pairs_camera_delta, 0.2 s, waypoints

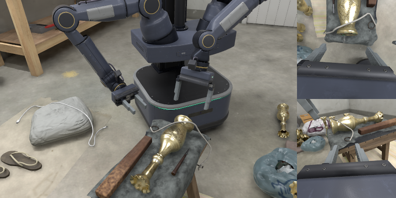R -40 37 1003, 61 58 -54, -79 38 -49, 46. L 157 9 913, -16 95 27, -84 -28 47, 110. Camera 934, -4 -83 -56

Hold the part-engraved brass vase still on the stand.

R: position x=+4 y=+3 z=+0 rotation rx=-0.1 ry=-0.7 rz=+0.1 | L: position x=-3 y=+7 z=+2 rotation rx=+0.8 ry=-0.5 rz=-1.0
